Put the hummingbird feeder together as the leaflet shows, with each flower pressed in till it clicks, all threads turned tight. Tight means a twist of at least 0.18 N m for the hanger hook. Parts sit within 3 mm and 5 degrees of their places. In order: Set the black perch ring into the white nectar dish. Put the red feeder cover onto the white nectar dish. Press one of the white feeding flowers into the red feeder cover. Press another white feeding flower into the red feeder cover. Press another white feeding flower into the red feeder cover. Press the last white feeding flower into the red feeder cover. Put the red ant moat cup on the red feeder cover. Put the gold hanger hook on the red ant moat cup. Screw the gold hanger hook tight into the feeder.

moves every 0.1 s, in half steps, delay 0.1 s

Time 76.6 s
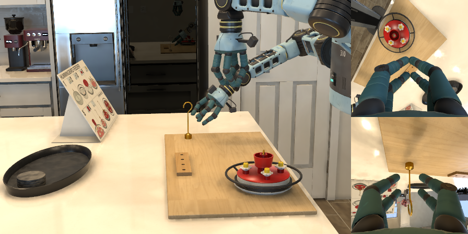C514 R519620728429567477530499405037t519474631i519527631m481526631r481474631e626554762 L536563598500600500423500436000t519506632i519492632m481494631r481510631e589516543

R504498495
Li500506498
hold
hold
R497502498 Lt500497499i500505498
R494506495 L502500497t500497498
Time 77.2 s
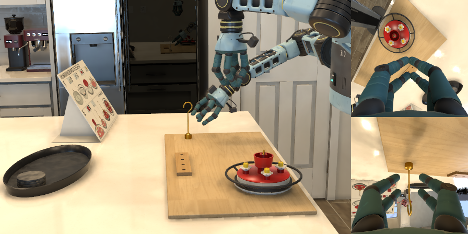C514 R519620728429567477530499405037t519474631i519527631m481526631r481474631e626554762 L536564598500600500423500436000t519505631i519492631m481496631r481509630e589516543

R483516493
R477524491
R468530489
R465534487 Lt500497499
R466534485
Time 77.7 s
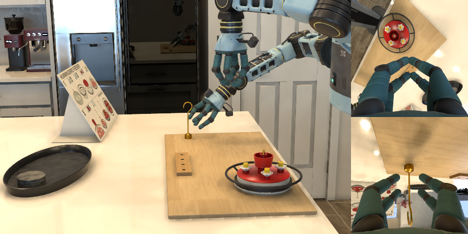C514 R515624727429567477530499405037t519474631i519527631m481526631r481474631e621557761 L536564598500600500423500436000t519505631i519493631m481496631r481509630e589516543

R468532487502500501500
R474526489
R478520489 Lt500497499i500504498
R484514491
R489510495
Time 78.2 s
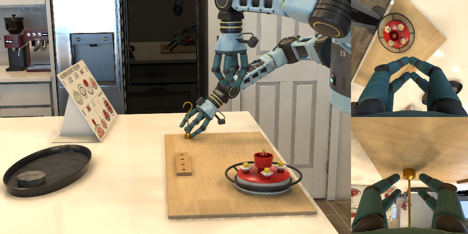C514 R508631724429567477530500405037t519474631i519527631m481526631r481474631e613561759 L536564598500600500423500437000t519505631i519493631m481496631r481509630e589516543

hold
R498502499 Lt500498499i500504498
hold
Rt500505500i500495500m500495500r500505500
hold
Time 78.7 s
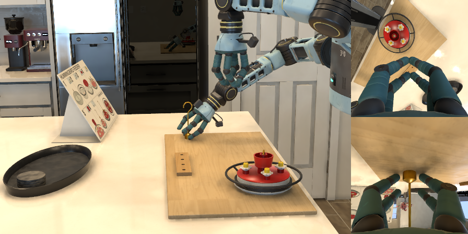C514 R506633724429567478530500405037t519474631i519527631m481526631r481474631e611563758 L536564598500600500423500436000t519505631i519493631m481496631r481509630e589516543

Rt500505500i500495500r500505500
Rt500505500i500495500m500495500r500505500
Rt500505500i500495500m500495500r500505500
Rt500505500i500495500r500505500
Rt500500499i500500499m500495500r500505500
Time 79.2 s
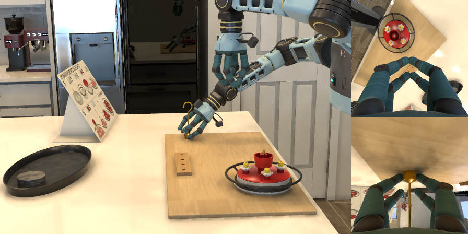C514 R506633724429567478530500405023t519481631i519520631m481519631r481481631e611563758 L536564598500600500423500436000t519505631i519493631m481496631r481509630e589516543

Ri500500499m500495500r500505500
Rt500499499r500505500
Rm500495500r500505500 Li500503498
Rt500499500i500501500m500495500r500505500
Rr500505500
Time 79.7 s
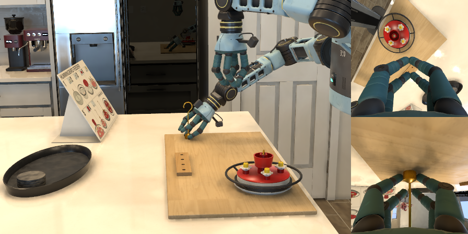C514 R506633724429567478530500405025t519480631i519521631m481513631r481488631e611563758 L536564598500600500423500436000t519505631i519492631m481496631r481509630e589516543

Rm500495500r500505500
Rm500495500r500505500
Rt500499500r500505500
Rt500502500i500495499m500496498r500505498
Rt500511496i500483494m500484491r500516491
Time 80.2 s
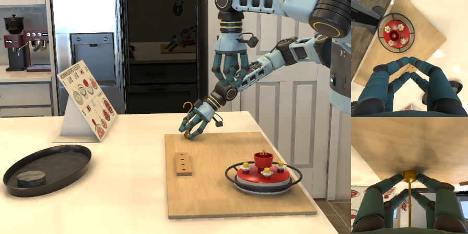C514 R506633724429567478530500405026t519479631i519522631m481507631r481494632e611563758 L536564598500600500423500436000t519505631i519492630m481496631r481509630e589516543

Rt500504501i500496501m500497500r500502500
Rt500502499i500496499m500495498r500506497
Rt500510497i500485495m500483492r500517491
Rt500518492i500472487m500473483r500528482
Rt500519491i500470484m500471480r500530479
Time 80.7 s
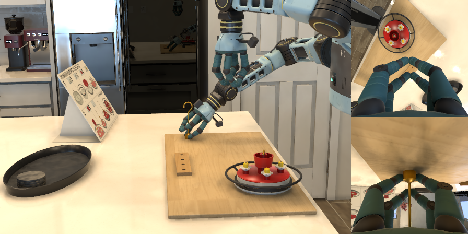C514 R506633724429567478530500405020t519482630i519518631m481506631r481495631e611563758 L536564598500600500423500437000t519505631i519492630m481496631r481509630e589516543

R504496498t500519492m500470480r500530480
R504488498t500519492
R504480498
R504472498
R505468496
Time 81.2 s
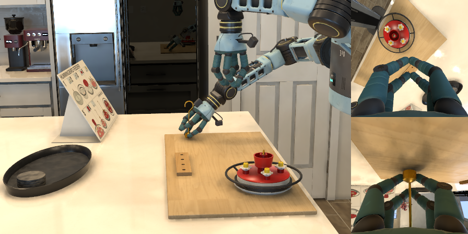C514 R506632724429567478530500405018t518483630i519518630m481506631r481496631e611562758 L536564598500600499423500436000t519505631i519492630m481496631r481509630e589516543

R510468483500498500500t500516494i500474488m500474484r500527483
R516472464500494500500t500510497i500483493m500482490r500519490
R527476438500488500500i500482493m500481490
R536476415500484500500t500513495i500479491m500478487r500522487
R546474395500482500500t500516494i500476489m500475485r500525484
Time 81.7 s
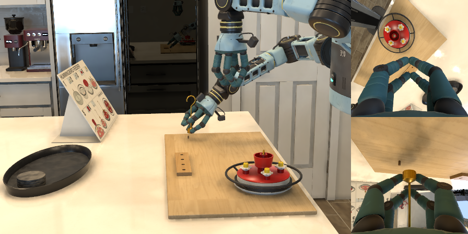C514 R509626717430567475534500406019t518482630i519518630m481506631r481495631e613561759 L536564598500600499423500437000t519505631i519492630m481496631r481509630e589516543

R550472383500480500500t500518493i500474487m500473483r500528482
R552472380500478500500t500519492i500471485m500470480r500530479e484498496
R551472377500478500500
R551474377500478500500
R551474377500478500500
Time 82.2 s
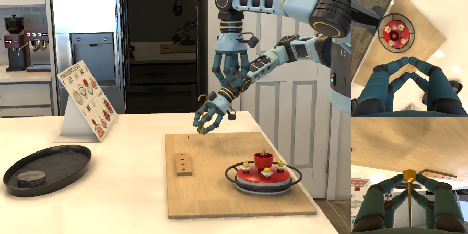C514 R519620691435567465548501412018t518483630i519517630m481506631r481496631e612560759 L536564598500600499423500436000t519505631i519492630m481496631r481509630e589516543

R553474378498476499500
R552472380498476499500
R553474378500478500500
R552472380500478500500e437514467
R552472380499478502500e432510461
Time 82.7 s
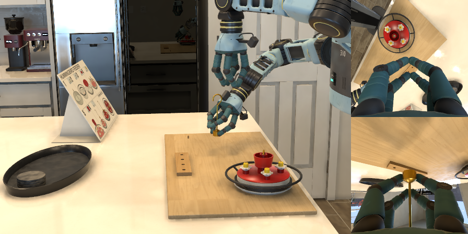C514 R530614665442567454562500421018t518483630i519517630m481506631r481496631e603563755 L536564598500600499423500437000t519505631i519492630m481496631r481509630e589516543

R552472380499478502500e428512453
R555474379500478500500 Lt500498499
R555474379498478499500
R554472381498478499500
R552472380500478500500
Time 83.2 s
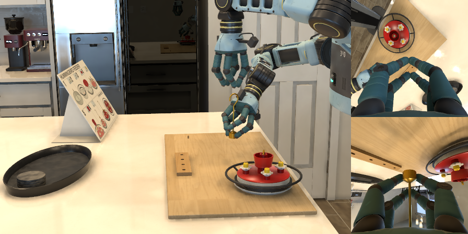C514 R542609638450567445574500433018t518483630i519517630m481506631r481496631e587567744 L536564597500600500423500436000t519505631i519492630m481496631r481509630e589516543

R552472380500476500500
R552472380500478500500
R552472382498478499500
R553474385499478502500
R546480398499480502500
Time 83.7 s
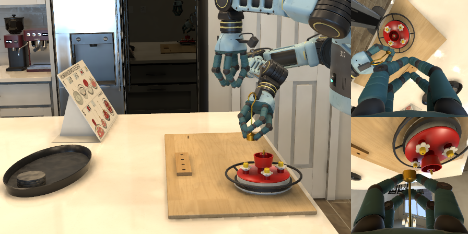C514 R553603611460567438584500446018t518483630i519517630m481506631r481496631e571569724 L536564597500600500423500436000t519505631i519492630m481496631r481509630e589516543

R539490415499484502500
R527504445498490499500
R516514474 Lt500499499
R506514495
hold
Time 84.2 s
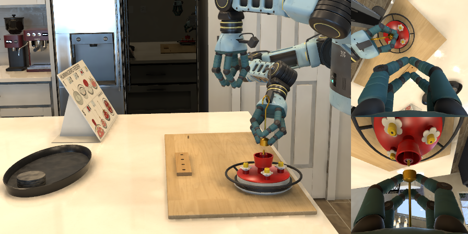C514 R559603596466567434589500454018t518483630i519517630m481506631r481496631e566570708 L536564597500600500423500437000t519505631i519492630m481496631r481509630e590516543

Lt500498499
hold
hold
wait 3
R502500504
hold
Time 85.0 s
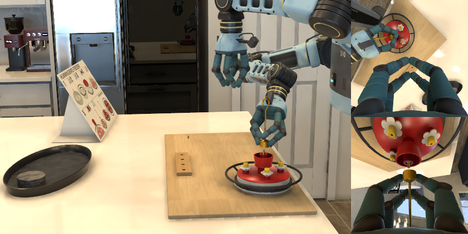C514 R559604597466567434589500454018t518483630i519517630m481506631r481496631e566571708 L536564597500600500423500436000t519505630i519492630m481496631r481509630e590516543

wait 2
R502500501
R501502498503500500500
R500506497
R500508497
R500512500
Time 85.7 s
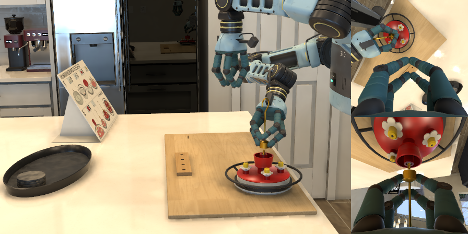C514 R559605597466568435589500454018t518483630i519517630m481506631r481496631e566571708 L536564597500600500423500436000t519505630i519492630m481496631r481509630e590516543

R502512501
R502512501
R502510501
R502510501i500470484
R502508501
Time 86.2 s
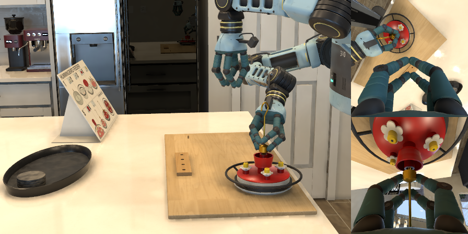C514 R558607596466568435589500454018t518483630i519517630m481506631r481496631e566572708 L536564597500600500423500437000t519505630i519492630m481496631r481509630e590516543

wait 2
R503500502
hold
Li500504498
Rt500514495i500477489m500477486r500523486
Rt500505498i500492497m500492496r500508496
Rt500499500i500501500m500501500r500499500 Li500504499
Rt500497500i500503500m500503500r500497500
Rt500495500i500505500m500505500r500495500
Rt500482500i500517500m500523500r500475500
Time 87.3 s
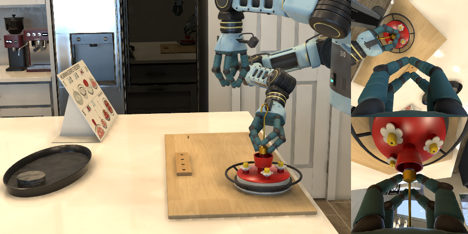C514 R559608596466568435589500454023t518481630i519520631m481508631r481494631e567573708 L536564597500600500423500437000t519506630i519492630m481496631r481509630e589516543

Rt500481501i500518500m500525500r500473500
Rt500489501i500511501
Rt500499500i500503500
hold
hold
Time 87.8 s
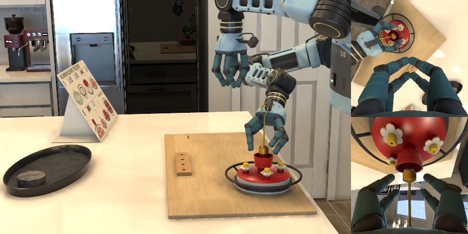C514 R559608596466568435589500454055t518464631i519535631m481532631r481468631e567573708 L536564597500600500423500436000t519506630i519493631m481496631r481509630e590516543

R503498502t500501500
R503496502 L504500501
L516504502
R504496505 L529508504
R505494506 L555518505500502500500i500503498
R507490510e499486509 L580528506500504500500
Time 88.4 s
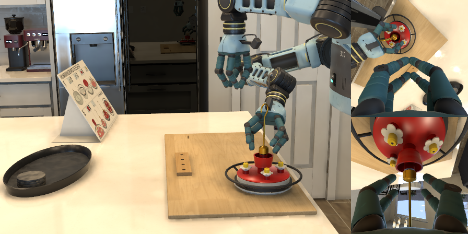C514 R559608597466568435589500454052t518466631i519534631m481534631r481466631e567573708 L539565597500600500423500437000t519506630i519493631m481496631r481509630e590516541

R511482515e499482512 L597534506
R514478522503496500500e500480524 L599534507501504498500
R512486528504488498500 L581528507
R505502531507476497500 L557520506
R500518527510468497500 L529512504
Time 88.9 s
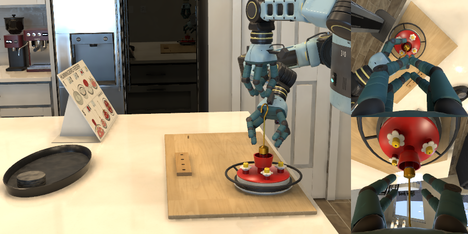C514 R561605601469569435590500457052t518466631i519534631m481534631r481466631e567569712 L558572598499600500421500439000t519505630i519492630m481496631r481509630e597517533

R497528525511462495500 L512504504
R495532524512458497500 L504500501500502500500
R494532523512458497500
R495530521511460498500
R496528519511462498500
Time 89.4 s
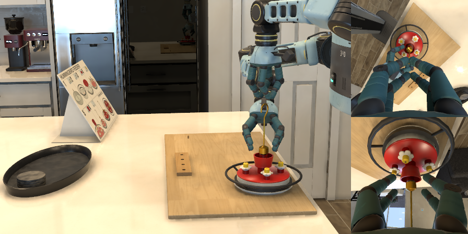C514 R560612606491575435599500486052t518466631i519534631m481534631r481466631e568565718 L560573599500600500421500439000t519505630i519492630m481496631r481509630e598517532

R498522516510470500500
R499516512507478500500
R501514506
R503514500502494501500
R504520495
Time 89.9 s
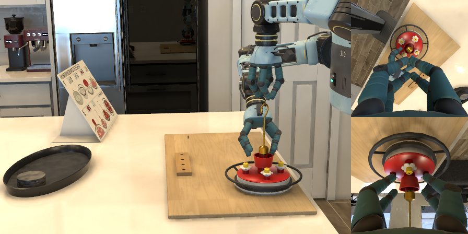C514 R560616609503579438600500504052t518466631i519534631m481534631r481466631e568564718 L560573599500600500420500439000t519505630i519492630m481496631r481509630e598517532

R503524492
R503526492
R502526494
R502522497
R503518500
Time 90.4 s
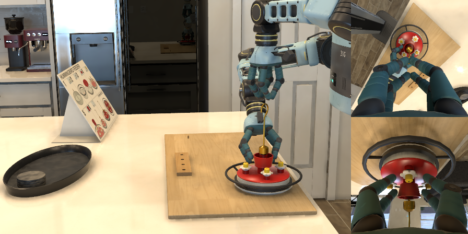C514 R560622607503579439600500505052t518466631i519534631m481534631r481466631e568567716 L560573599500600500420500439000t519505630i519492630m481496631r481509630e598517532

R502516501
R502514501
R502514501
R502516501 L502500501
R502516501i500500501 Li500504499
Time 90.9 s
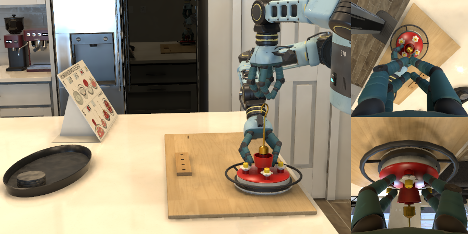C514 R560624607503579438600500505052t518466631i519534630m481534631r481466631e568569716 L560572599500600500420500439000t519505630i519492630m481496631r481509630e598517532

hold
hold
Rt501501501
Ri500500502
L499498502
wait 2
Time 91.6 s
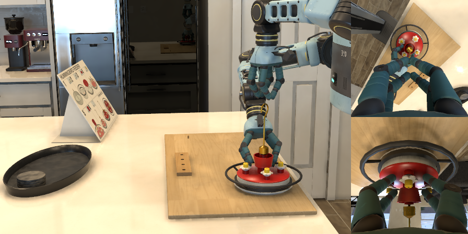C514 R560624607503579438600500504052t518466631i519534631m481534631r481466631e568569716 L560573599500600500420500439000t519505630i519492630m481496631r481509630e597517532

hold
Rt502501500 L500502500500498500500
L498506499500496500500
L498510499500494500500
L500514497500494500500
L501522498500494500500
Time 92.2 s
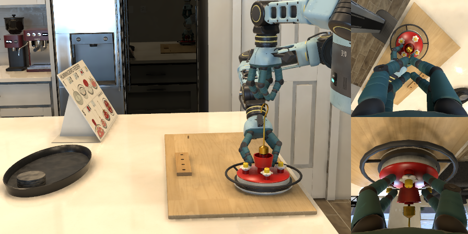C514 R560624607503579438600500505052t519466631i519534631m481534631r481466631e568569716 L560574599500600500422500437000t519505630i519492630m481496631r481509630e597517532

L500530500
L500534500
L500534500
L500528500
L500520500500508500500
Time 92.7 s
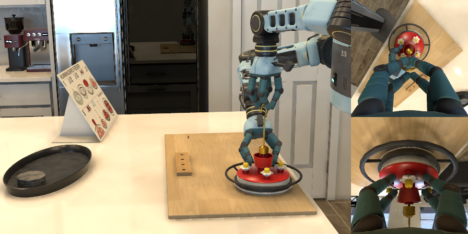C514 R560624607503579438600500505052t519466631i519534631m481534631r481466631e568569716 L560580599500600500423500436000t519505630i519492630m481496631r481509630e596519532

L500510500500544500500e496506499
L500504500500586500500e494512498
Re500502497 L500500500500618500500
L500500500500628500500
Ri500501501 L500500500500630500500
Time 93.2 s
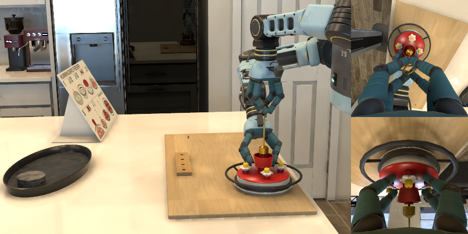C514 R560624607503579438600500505052t519466631i519534631m481534631r481466631e568568716 L560582599500600500402500482000t519505630i519492630m481496631r481509630e595522531

L500500500500630500500t500494498i500509496m500508496r500491496
Rt501501500 L500500500500632500500t500486492i500522487m500520487r500478488e491518496
L500500500500632500500t500478486i500532477m500531477r500468478
L500500500500632500500i500532477
L500500500500632500500t500479487
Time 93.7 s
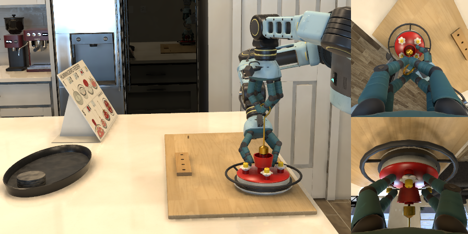C514 R560624607503579438600500505052t519466631i519534631m481534631r481466631e568568716 L560582599500600500432500573000t519503629i519494630m481497630r481507630e593526530

L501500498500632500500e495516496
L500500500500630500500i500532478
L500500500500630500500t500478487
L500500500500632500500i500533477
L500500500500632500500e495516496
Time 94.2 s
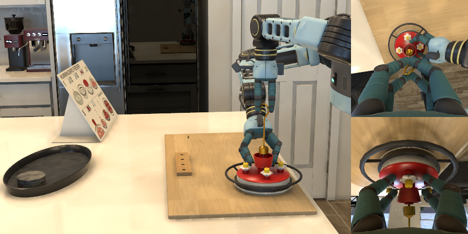C514 R560624607503579438600500505052t519466631i519534631m481534631r481466631e568568716 L560582599500600500524500597000t519503629i519494630m481497630r481507630e591530530

L500500500500632500500i500533477
L498500499500630500500
L498500499500632500500e496514499
L500500500500632500500
L500500500500632500500t500479487m500529478r500470479
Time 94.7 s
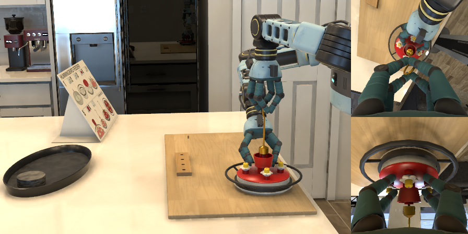C514 R560624607503579438600500505052t519466631i519534631m481534631r481466631e568568716 L560582599500600500595500532000t519503630i519494630m481497629r481507630e590534529

L500500500500630500500t500487492i500523485m500520486r500478486
L500500500500616500500t500504499i500503497m500500498r500497497e494512501
Ri500500501 L500500500500542500500t500515501i500488501m500485501r500511501
L502502501500456500500t500516501i500486501m500484501r500513501
Rt501501500 L502502501500394500500t499513502m500486502e503486502
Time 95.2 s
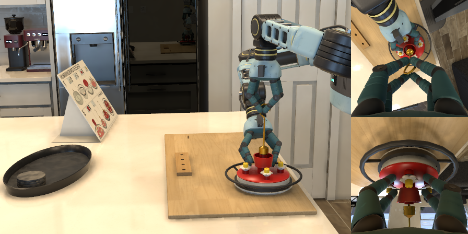C514 R560624607503579438600500505052t519466631i519534631m481534631r481466631e568568716 L560582599500600500593501462005t519511630i519490630m481491630r481511630e589537529

L500500500500370500500t499507501i500493501
L500498500501366498500t500502501
L500500500501364498500e507482500
L500500500500364500500
L501500498500364500500
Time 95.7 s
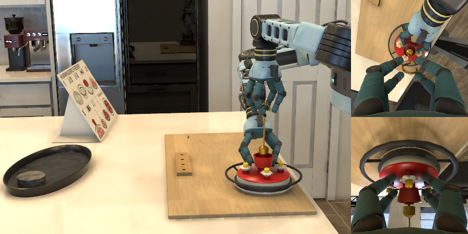C514 R560624607503579438600500505052t519466631i519534631m481534631r481466631e568568716 L560582599500600500583500555024t519520631i519480631m481480631r481520631e590534529

L500498500500366500500
L500500500500366500500e506482502
L500500500500366500500
L502500501500366500500
L502500501500366500500e508480503
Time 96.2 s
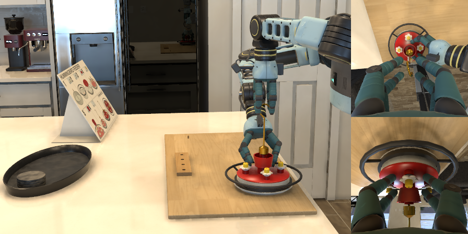C514 R560624607503579438600500505052t519466631i519534631m481534631r481466631e568568716 L560582599500600500496500600024t519520631i519480631m481480631r481520631e591530529

L500500500500364500500
L500500500500364500500
L500500500500364500500t500494500i500505500m500505500r500496501
L502500501500366500500e510476507
L502498501500374500500t500494500i500505500m500505500r500495500
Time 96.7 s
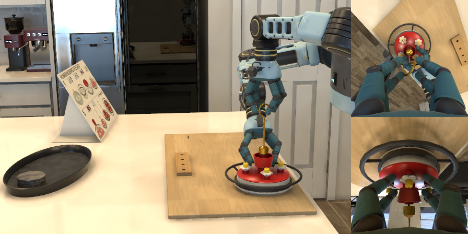C514 R560624607503579438600500505052t519466631i519534631m481534631r481466631e568568716 L560582599500600500412500548020t519518632i519482631m481482631r481519631e593526530

L500498500500412500500t500494500i500505500m500500499r500494500
L500500500500454500500t500494500i500505500m500498500r500494500
Lt500494500i500505500r500494500
Lt500494500i500505500r500494500
Rt501502500 Lt500495500i500505500r500494500
